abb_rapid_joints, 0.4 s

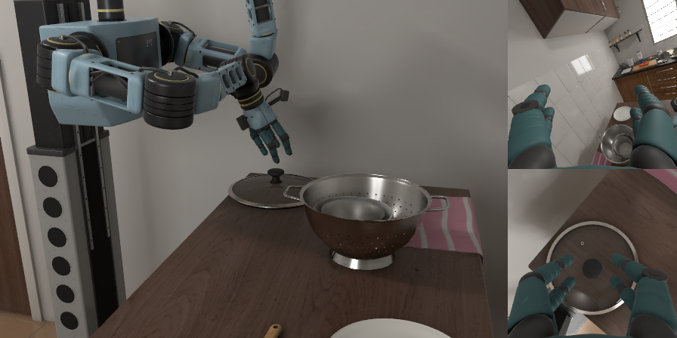R joints 79 19 -88 109 -120 77 -37, 434 67 112, 32 27 -91, 64 -77 0, 51, tips 19 -34 131, 19 34 131, -19 34 131, -19 -34 131. L joints 70 7 -15 115 57 -76 74, 464 -10 589, 53 -85 5, -73 -49 -48, 112, tips 19 66 131, 19 -66 131, -19 -66 131, -19 66 131. Torso joints 647. Camera 780 -1188 496, -29 90 -31, 95 30 -2
T_ROB_R: MoveAbsJ [79.3,18.7,-87.8,109.5,-119.7,76.6,-37.4], vmax, fine, tool0;
T_ROB_R: g_MoveTo 51.4;
T_ROB_R: Set_thumb [18.6,-33.7,131.1];
T_ROB_R: Set_index [18.6,33.9,131.3];
T_ROB_R: Set_middle [-18.6,34.1,131.3];
T_ROB_R: Set_ring [-18.6,-33.7,131.0];
T_ROB_L: MoveAbsJ [69.7,6.8,-14.8,115.2,56.6,-75.5,73.5], vmax, fine, tool0;
T_ROB_L: g_MoveTo 111.7;
T_ROB_L: Set_thumb [18.6,66.1,131.0];
T_ROB_L: Set_index [18.6,-66.1,131.0];
T_ROB_L: Set_middle [-18.6,-66.1,131.0];
T_ROB_L: Set_ring [-18.6,66.1,131.0];
Set_torso [647.0];

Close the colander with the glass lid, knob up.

T_ROB_R: MoveAbsJ [78.4,18.8,-88.7,109.0,-120.9,75.5,-37.5], vmax, fine, tool0;
T_ROB_R: g_MoveTo 45.9;
T_ROB_R: Set_thumb [18.6,-28.7,131.1];
T_ROB_R: Set_index [18.6,28.9,131.3];
T_ROB_R: Set_middle [-18.6,29.1,131.3];
T_ROB_R: Set_ring [-18.6,-28.7,131.0];
T_ROB_L: MoveAbsJ [69.9,6.8,-14.8,115.2,56.6,-75.6,73.6], vmax, fine, tool0;
